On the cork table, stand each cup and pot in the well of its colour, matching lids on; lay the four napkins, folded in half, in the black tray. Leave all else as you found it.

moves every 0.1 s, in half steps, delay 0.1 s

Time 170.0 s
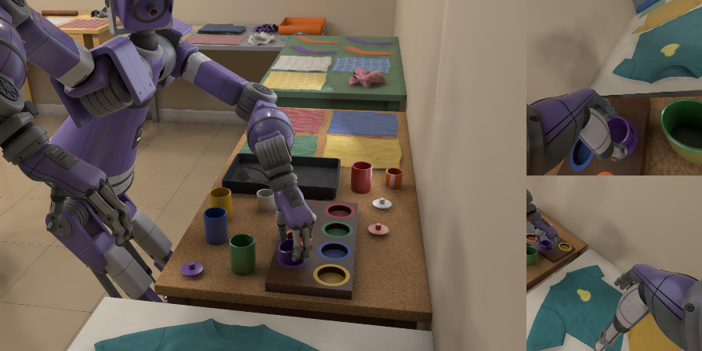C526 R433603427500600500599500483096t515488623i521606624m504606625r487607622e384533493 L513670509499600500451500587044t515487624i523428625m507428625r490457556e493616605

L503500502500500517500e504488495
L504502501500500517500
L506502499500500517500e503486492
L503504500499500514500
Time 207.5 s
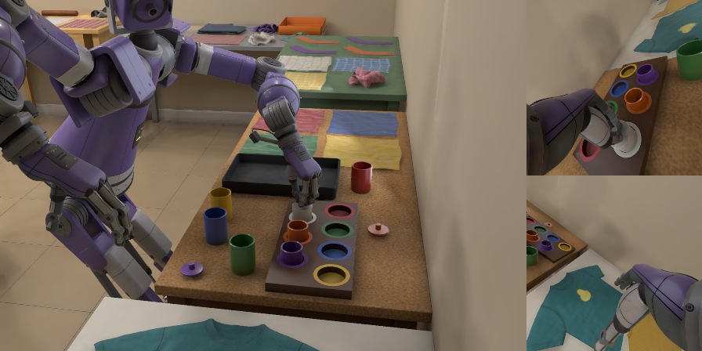C526 R432603427500600500599500483096t515488623i521606624m504606625r487607622e384532493 L521664556500600500439500580005t515464624i524446625m506443625r490457556e502610651

hold
hold
L499510502i499503499m499507497
L499514502
L499516502
L499520502
L499522502
L499524502t501488497i499505498
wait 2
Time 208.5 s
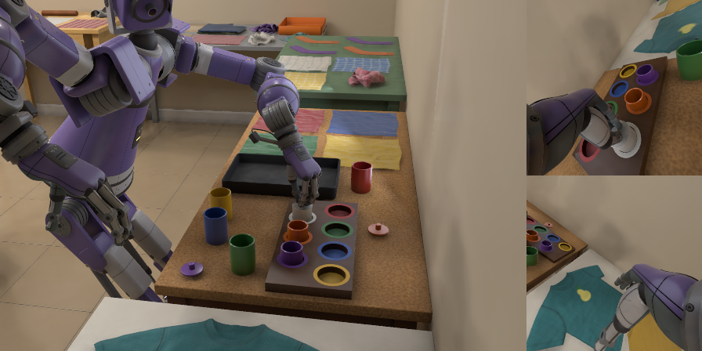C526 R432603427500600500599500483096t515488623i521606624m504606625r487607622e384532493 L521664556500600499439501580004t515464624i523447625m506443625r490457556e502610651

L500518503
L500512503
L500506500
L500500500
L500496500
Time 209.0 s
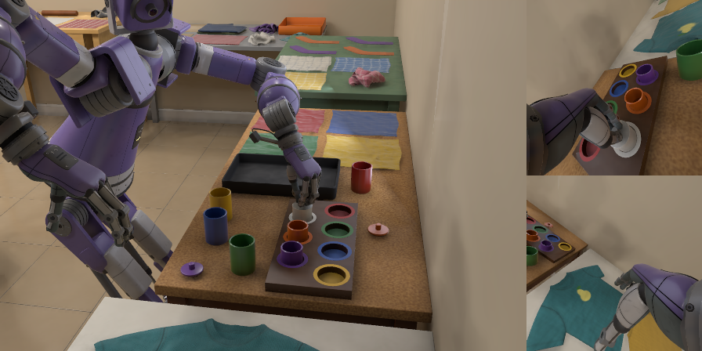C526 R432603427500600500599500483096t515488623i521606624m504606625r487607622e384533493 L521664556500600500439500580004t515464624i524447625m506443625r490457556e502610651

L500492500
Lt500492497i499503499m500505498
hold
hold
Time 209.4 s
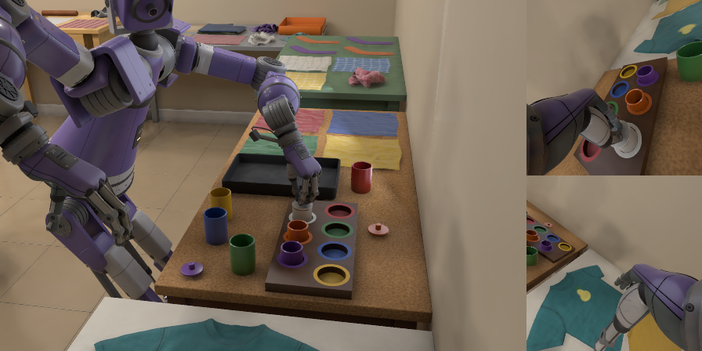C526 R432603427500600500599500483096t515488623i521606624m504606625r487607622e384533493 L521663556500600500439500579005t515464624i523447625m506443626r490457556e502610651

hold
L500496503
L500494503
hold
hold
